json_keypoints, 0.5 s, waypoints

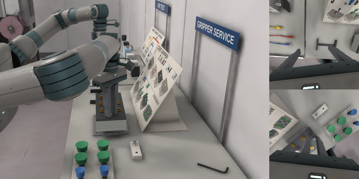R 532 -86 114, 0 0 -100, -68 -73 -1, 22. L 467 400 162, -1 0 -100, 30 -95 0, 127. Base. Camera 571 -1010 584, 5 92 -38, 100 -5 1
{"right": {"points": [531.9, -86.0, 234.4, 546.5, -70.2, 114.5, 518.0, -100.9, 114.3]}, "left": {"points": [468.1, 399.7, 282.0, 489.3, 329.7, 161.8, 445.6, 470.0, 162.2]}, "base": [0.0, 0.0, 0.000]}

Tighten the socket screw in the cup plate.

{"right": {"points": [531.4, -84.9, 233.9, 540.0, -78.9, 113.9, 524.2, -91.2, 113.8]}, "left": {"points": [468.2, 399.6, 282.0, 489.4, 329.6, 161.8, 445.7, 470.0, 162.3]}, "base": [0.1, -0.1, 0.000]}
